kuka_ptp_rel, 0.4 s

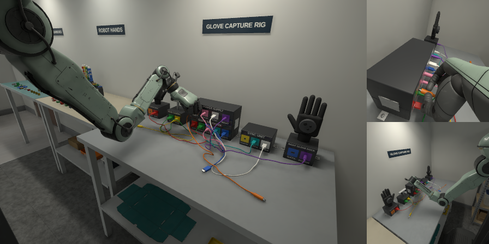R joints -7 30 94 -42 -104 90, 715 -60 110, 38 -3 -92, -5 -100 1, 0, tips 21 42 129, 25 66 131, 8 54 76, -13 52 67. Torso joints 554. Base. Camera -71 -559 467, 74 53 -40, 59 -81 1

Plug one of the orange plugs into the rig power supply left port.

PTP_REL {A1 0.17, A2 0.23, A3 0.11, A4 0.48, A5 -0.23, A6 -0.12}
SET_thumb({thumb_x 1.1, thumb_y 5.2, thumb_z -4.0})
SET_index({index_x 1.0, index_y -5.0, index_z -4.0})
